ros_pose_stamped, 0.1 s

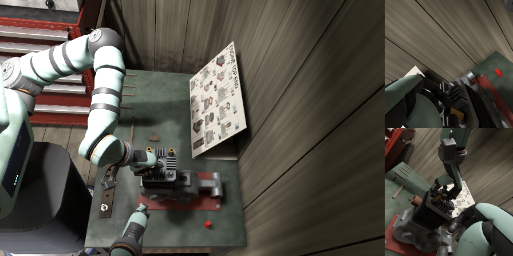R 475 -187 1081, 7 20 -98, 36 91 21, 14, tips 14 20 91, 14 58 92, 6 36 62. L 486 -32 1048, 5 1 -100, -97 -25 -5, 6, tips 14 -26 90, 15 -52 91, 5 -37 62. Base. Camera 511 -332 1797, 12 51 -85, 99 -2 13
right_pose: {position: {x: 0.4749, y: -0.1869, z: 1.0810}, orientation: {x: 0.189, y: 0.976, z: 0.105, w: 0.018}}
right_gripper: {position: 0.0142}
right_thumb: {thumb_x: 0.0140, thumb_y: 0.0204, thumb_z: 0.0908}
right_index: {index_x: 0.0145, index_y: 0.0582, index_z: 0.0918}
right_middle: {middle_x: 0.0056, middle_y: 0.0363, middle_z: 0.0620}
left_pose: {position: {x: 0.4862, y: -0.0319, z: 1.0478}, orientation: {x: -0.789, y: 0.614, z: -0.018, w: 0.020}}
left_gripper: {position: 0.0059}
left_thumb: {thumb_x: 0.0142, thumb_y: -0.0260, thumb_z: 0.0903}
left_index: {index_x: 0.0152, index_y: -0.0523, index_z: 0.0915}
left_middle: {middle_x: 0.0049, middle_y: -0.0366, middle_z: 0.0622}
base: {forward: 0.0000, left: 0.0000, turn_left: 0.000}

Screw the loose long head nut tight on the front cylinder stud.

right_pose: {position: {x: 0.4752, y: -0.1850, z: 1.0813}, orientation: {x: 0.189, y: 0.976, z: 0.104, w: 0.018}}
right_gripper: {position: 0.0140}
right_thumb: {thumb_x: 0.0143, thumb_y: 0.0199, thumb_z: 0.0907}
right_index: {index_x: 0.0145, index_y: 0.0582, index_z: 0.0917}
right_middle: {middle_x: 0.0056, middle_y: 0.0362, middle_z: 0.0620}
left_pose: {position: {x: 0.4862, y: -0.0304, z: 1.0479}, orientation: {x: -0.794, y: 0.607, z: -0.017, w: 0.020}}
left_gripper: {position: 0.0017}
left_thumb: {thumb_x: 0.0142, thumb_y: -0.0279, thumb_z: 0.0902}
left_index: {index_x: 0.0151, index_y: -0.0472, index_z: 0.0915}
left_middle: {middle_x: 0.0047, middle_y: -0.0369, middle_z: 0.0625}
